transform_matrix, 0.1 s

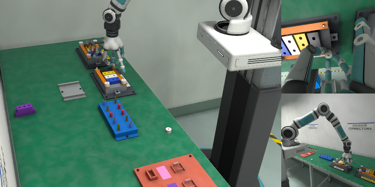R 503 -315 70, 0 0 -100, -81 -59 0, 26, tips 0 -21 146, 101 -33 139, 13 17 146, -12 17 146, -105 -34 136. Base. Camera 797 1233 884, -23 -81 -53, -97 26 3
matrix: 0.585 -0.811 -0.001 0.503 -0.811 -0.585 -0.004 -0.315 0.002 0.003 -1.000 0.070; gripper: 0.026; thumb: 0.000 -0.021 0.146; index: 0.101 -0.033 0.139; middle: 0.013 0.017 0.146; ring: -0.012 0.017 0.146; little: -0.105 -0.034 0.136
base: 0.000 0.000 0.000

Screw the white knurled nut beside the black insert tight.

matrix: 0.879 -0.476 0.000 0.503 -0.476 -0.879 -0.004 -0.315 0.001 0.003 -1.000 0.070; gripper: 0.027; thumb: 0.000 -0.022 0.146; index: 0.111 -0.036 0.131; ring: -0.012 0.018 0.146; little: -0.112 -0.036 0.130
